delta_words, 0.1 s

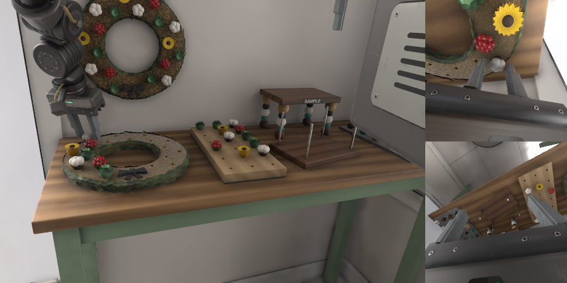R 289 -7 602, 0 100 0, -100 0 -8, 110. L -295 275 712, 6 94 34, -98 -1 18, 36. Camera 328, 2 37 93, 100 -5 0

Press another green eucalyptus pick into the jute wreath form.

R right 0 L left 1 up 6 near 1 tipaway 0 open 7
